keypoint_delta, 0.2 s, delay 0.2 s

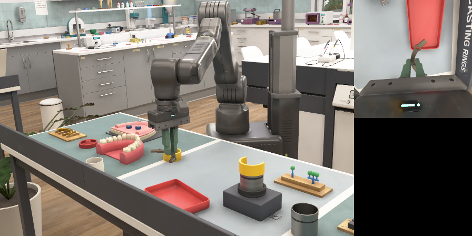R -39 402 1103, 0 100 1, -84 0 -55, 12. Base. Camera 515, -1 27 96, 100 5 0

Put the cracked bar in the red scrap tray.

R517520410490500492510500505 B500500500
